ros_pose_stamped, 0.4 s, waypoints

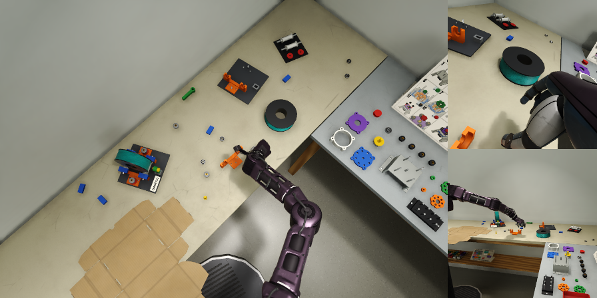R 550 -459 95, 30 7 -95, 22 -98 0, 32, tips 13 9 104, 13 70 105, 5 37 62, -9 34 56, -18 33 50. Base. Camera 282 -170 1305, 26 -14 -96, -50 -87 -1
pose: {position: {x: 0.5497, y: -0.4593, z: 0.0954}, orientation: {x: -0.981, y: -0.110, z: -0.157, w: 0.016}}
gripper: {position: 0.0318}
thumb: {thumb_x: 0.0128, thumb_y: 0.0088, thumb_z: 0.1044}
index: {index_x: 0.0130, index_y: 0.0696, index_z: 0.1053}
middle: {middle_x: 0.0054, middle_y: 0.0366, middle_z: 0.0622}
ring: {ring_x: -0.0086, ring_y: 0.0336, ring_z: 0.0557}
little: {little_x: -0.0181, little_y: 0.0327, little_z: 0.0498}
base: {forward: 0.0000, left: 0.0000, turn_left: 0.000}

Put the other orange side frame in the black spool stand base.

pose: {position: {x: 0.5502, y: -0.4600, z: 0.0946}, orientation: {x: -0.982, y: -0.110, z: -0.156, w: 0.017}}
gripper: {position: 0.0321}
thumb: {thumb_x: 0.0129, thumb_y: 0.0085, thumb_z: 0.1044}
index: {index_x: 0.0130, index_y: 0.0698, index_z: 0.1053}
middle: {middle_x: 0.0055, middle_y: 0.0366, middle_z: 0.0623}
ring: {ring_x: -0.0087, ring_y: 0.0335, ring_z: 0.0557}
little: {little_x: -0.0176, little_y: 0.0325, little_z: 0.0489}
base: {forward: -0.0154, left: 0.0264, turn_left: -0.001}
